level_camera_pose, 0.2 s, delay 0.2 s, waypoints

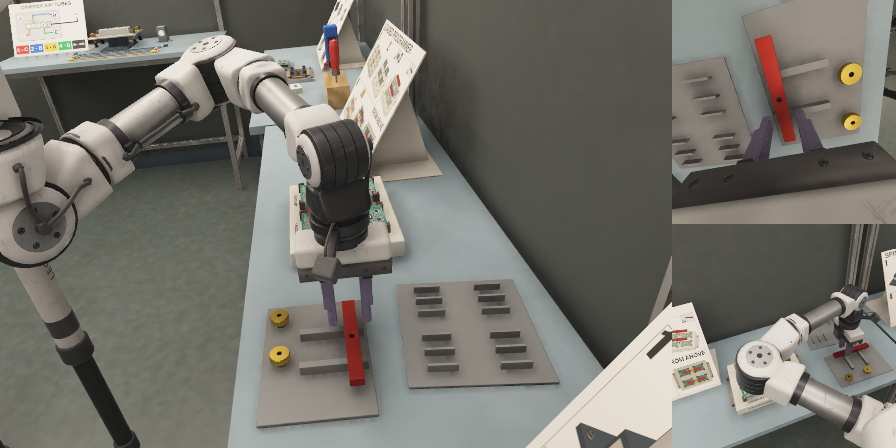R -17 426 481, 1 100 0, -100 1 -5, 33. Base. Camera 474, -4 52 86, 100 8 0
R496607370501600500400501495033 B500500500

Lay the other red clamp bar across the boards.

R496610370501600500400501495033 B499500500
